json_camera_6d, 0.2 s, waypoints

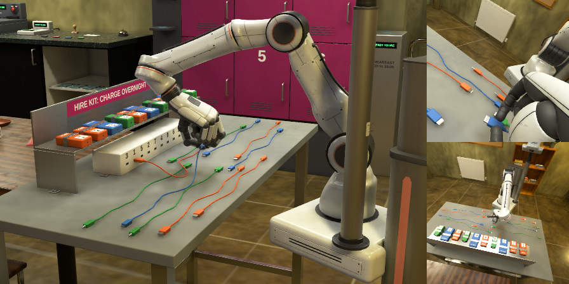R -33 20 1807, 3 90 44, 98 5 -18, 1, tips 25 51 155, 25 83 157, 9 64 89, -14 60 80, -31 59 72. Base. Camera 1401, 0 -96 -28
{"arm": {"position": [-0.033, 0.020, 1.807], "rotation": [0.188, -0.441, 0.878, 0.982, 0.053, -0.184], "gripper": 0.001, "thumb": [0.025, 0.051, 0.155], "index": [0.025, 0.083, 0.157], "middle": [0.009, 0.064, 0.089], "ring": [-0.014, 0.060, 0.080], "little": [-0.031, 0.059, 0.072]}, "base": [0.000, 0.000, 0.000]}

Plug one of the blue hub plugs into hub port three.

{"arm": {"position": [-0.064, 0.020, 1.786], "rotation": [-0.108, -0.450, 0.886, 0.994, -0.036, 0.102], "gripper": 0.000, "thumb": [0.028, 0.077, 0.140], "index": [0.030, 0.059, 0.142], "middle": [0.009, 0.063, 0.089], "ring": [-0.014, 0.060, 0.080], "little": [-0.030, 0.059, 0.072]}, "base": [0.000, 0.000, 0.000]}
